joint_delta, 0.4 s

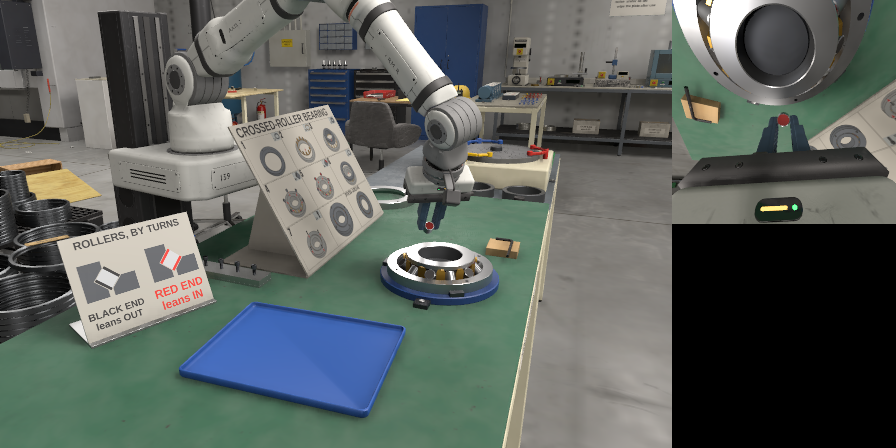R joints 4 56 80 22 66 32, 626 36 83, -31 36 -88, -76 -65 0, 17. Torso joints 603. Base. Camera 1012 -834 389, -54 78 -31, 83 56 -1

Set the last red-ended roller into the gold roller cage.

R502533483502486492483
